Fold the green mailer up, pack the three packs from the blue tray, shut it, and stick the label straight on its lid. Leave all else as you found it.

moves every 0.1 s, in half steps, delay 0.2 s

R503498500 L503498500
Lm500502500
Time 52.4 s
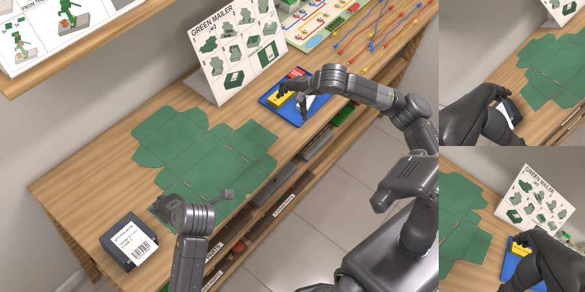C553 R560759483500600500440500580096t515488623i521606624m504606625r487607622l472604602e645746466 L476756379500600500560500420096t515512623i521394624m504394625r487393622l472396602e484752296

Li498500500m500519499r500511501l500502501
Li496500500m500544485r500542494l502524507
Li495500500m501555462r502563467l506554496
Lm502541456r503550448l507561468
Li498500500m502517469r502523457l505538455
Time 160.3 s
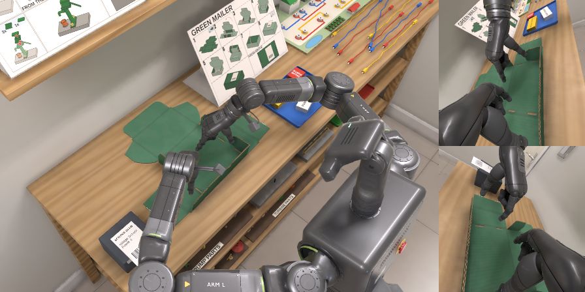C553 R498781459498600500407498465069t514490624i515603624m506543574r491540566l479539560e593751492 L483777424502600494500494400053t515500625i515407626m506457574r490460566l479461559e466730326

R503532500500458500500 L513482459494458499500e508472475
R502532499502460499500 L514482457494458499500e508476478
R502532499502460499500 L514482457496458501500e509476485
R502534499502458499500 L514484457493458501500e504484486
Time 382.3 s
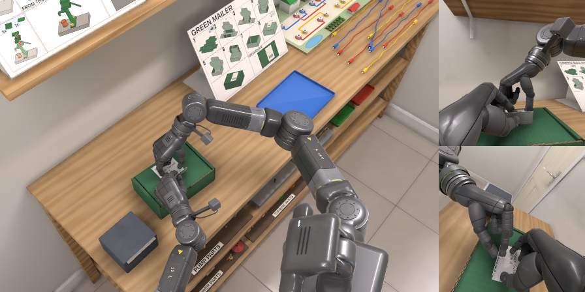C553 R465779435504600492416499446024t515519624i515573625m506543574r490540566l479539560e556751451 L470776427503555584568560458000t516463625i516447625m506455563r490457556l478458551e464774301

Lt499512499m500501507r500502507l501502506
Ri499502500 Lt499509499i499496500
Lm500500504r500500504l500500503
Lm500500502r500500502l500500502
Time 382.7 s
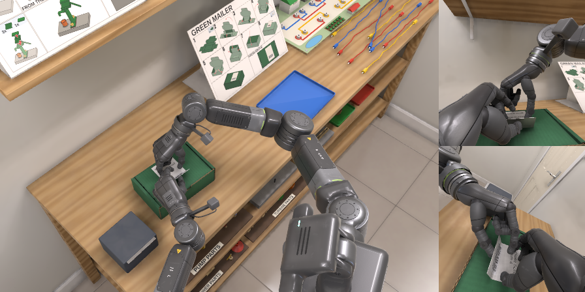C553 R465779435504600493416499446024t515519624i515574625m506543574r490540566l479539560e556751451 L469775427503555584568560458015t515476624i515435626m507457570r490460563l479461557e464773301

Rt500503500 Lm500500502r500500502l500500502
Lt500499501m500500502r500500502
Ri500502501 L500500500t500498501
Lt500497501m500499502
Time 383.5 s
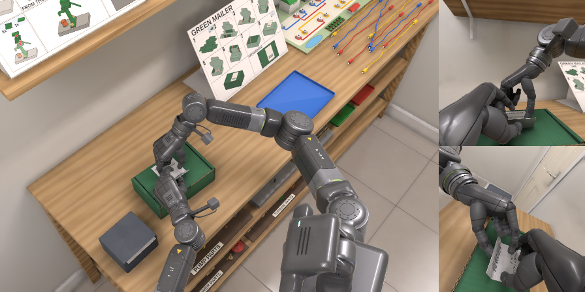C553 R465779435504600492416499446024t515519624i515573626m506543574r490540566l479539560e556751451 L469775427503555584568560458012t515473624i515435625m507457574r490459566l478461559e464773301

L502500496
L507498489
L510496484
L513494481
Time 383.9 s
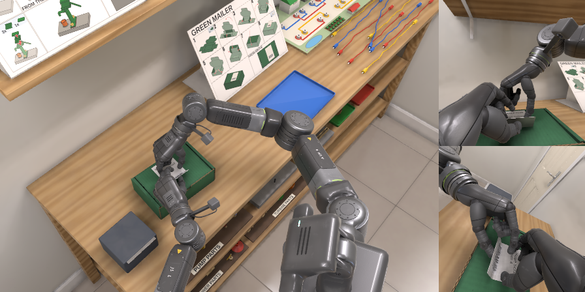C553 R465779435504600492416499446024t515519624i515574625m506543574r490540566l479539560e556751451 L470775426503555584568560458014t514475625i515435625m507457574r490459566l478461559e464774301

Rt500503500 L515490480t501498500
L518488478t503498500
L520486476
L521488478e491494489
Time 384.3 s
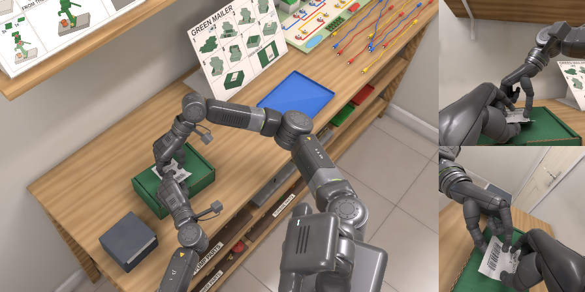C553 R465779434504600492416499446024t518520624i515575625m506543574r490540566l479539560e556751451 L473775423503555584568560458013t513473625i515435625m507457574r490459566l478461559e463775299

Rt496502501 L510496484t501498500
Ri500501501
Rt496501501
Rt495501500
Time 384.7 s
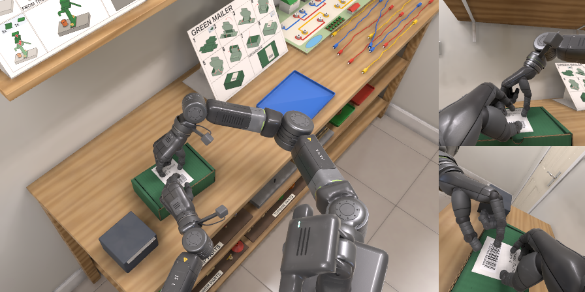C553 R465779434504600492416499446023t517521625i515575626m506543574r490540566l479539560e556751451 L475774421503555584568560458011t516471625i515435625m507457574r490459566l478461559e462774297

Rt494500500i501500500
R501518502t494500499 L496494495498502501500t499502500i500498500
R501500502i501499499 L481476477487504506500t499508500i500493500
R505482496t493499499 L463456455472506510500t500513500i500487500
R526470466500502500500 L449444441464508513500t500513499i500487500e448364449
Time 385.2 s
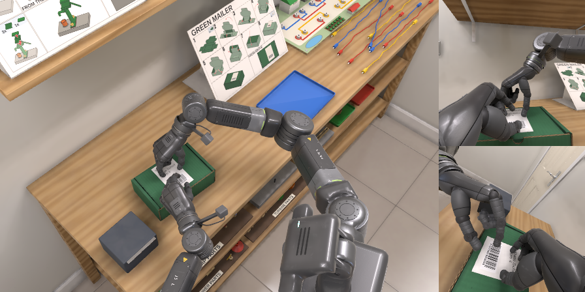C553 R465779434504600492416500446023t515522624i515576626m506543574r490540566l479539560e556751451 L474773420503557582567560456014t515474625i515433625m507456574r490459566l478461559e461771296

R550468434t501498500 L443450436463508515500e459358443
R549492440t504499500 L437458438463508515500
R526520469i499500500 L429466441462508513500
R505532493e508506501 L423470446462508513500
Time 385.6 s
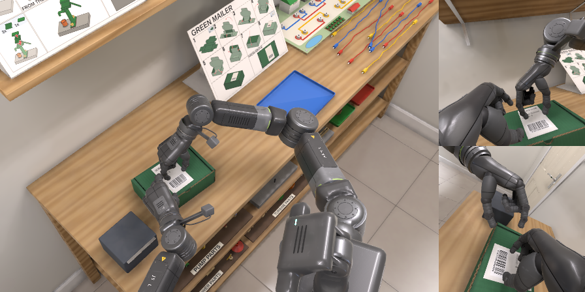C553 R472775426504600493415499447024t513520624i516574625m506543574r490540566l479539560e563750453 L462764408500575566559553439033t515486624i515420625m507456574r490459566l478461559e452746285

R499528498 L420470446460508514500
L425470445461508516500
R502502496 L428470443463508515500
R502484496t501503500i501497500 L429472444462508513500
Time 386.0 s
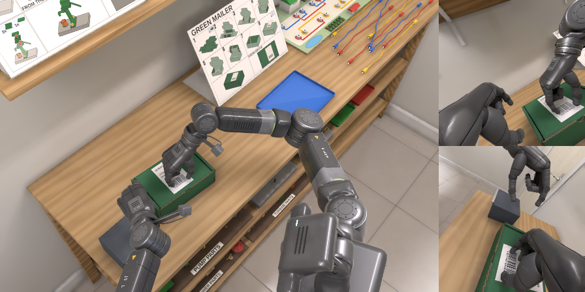C553 R473780425504600492415499447024t514520624i515574625m506543574r490540566l479539560e564750453 L445759395494591542549539422034t515487624i515420625m507456574r490459566l478461559e453723278

R502460499500502500500t501505500i501495500m500500499r500500499l500500499 L430472449464508513500
R508434507501514502500t501500500i500499500 L457482466476506509500
R517424515503526503500t500492500i500508500m500501500 L483494483488504504500e507486502
R536434532504536505500t500486500i500514500m500500501r500500501l500500501 L501498494e503494503
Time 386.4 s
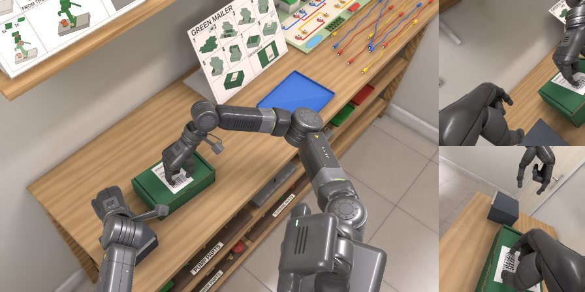C553 R473772426503600492412499452021t515522624i515572625m506543573r490540566l479539559e564748453 L433755387489596524543526414034t515487624i515420625m507456574r490459566l478461559e456714275

R552454548504536505500t500488500i500512500m500500501r500500501
R562468560504538505500
R563476562503536503500
R565480561503536503500
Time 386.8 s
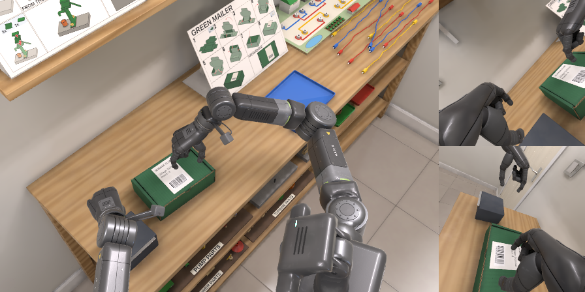C553 R483763436498600494403497475041t515509624i515585625m506543574r490540566l478539560e576744455 L434755387489597523543526413034t515487624i515420625m507456574r490459566l478461559e456713275

R565478561503536503500
R563478562505538503500
R563478562505538503500
R563480562505536503500
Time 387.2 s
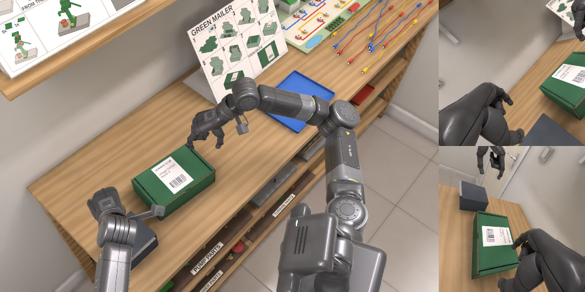C553 R495759449495600497400495500041t515508624i515586625m506543574r490540566l478539560e592742454 L434755387489597523543526413034t515487624i515420625m507456574r490459566l478461559e456713275

R565480561503536503500
R565480561503536503500
R559480557503534503500
R539484538504522502500
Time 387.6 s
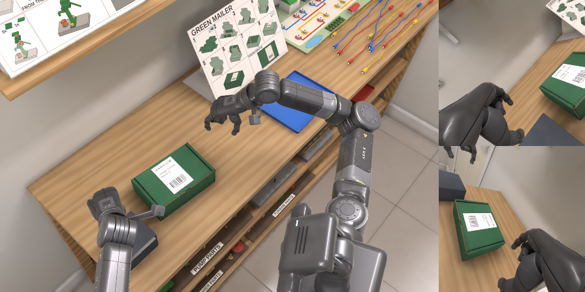C553 R508756461492600501403492524041t515508624i515586625m506543574r490540566l478539560e606740451 L434755387489597523543526413034t515487624i515420625m507456574r490459566l478461559e456713275

R517492515501510502500
hold
hold
hold
